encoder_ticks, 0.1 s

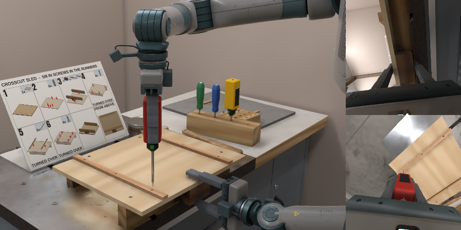R joints 80 6 -87 94 -100 93 77, 543 82 230, -1 0 -100, 18 -98 0, 42. L joints -24 -7 -13 98 -70 24 146, 464 -28 43, 85 -53 0, 0 0 -100, 70. Torso joints 909. Base. Camera 310 1064 624, 18 -93 -32, -98 -19 1
2956,2117,1061,3114,915,3106,2924,42,1780,1966,1904,3169,1254,2320,3705,70,909,0,0,2048

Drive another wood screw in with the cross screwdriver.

2950,2118,1057,3112,908,3100,2922,32,1779,1966,1905,3169,1254,2320,3704,70,909,0,0,2048
